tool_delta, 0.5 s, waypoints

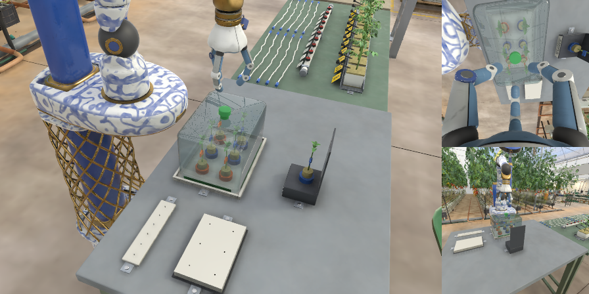R 25 449 788, 1 100 0, 55 0 -84, 51, tips 0 -33 147, 29 17 147, -29 17 147. Base. Camera 719, 2 65 76, 100 -3 0

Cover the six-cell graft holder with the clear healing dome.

R500500491500500500500t500499500i500500500m500500500 B500500500
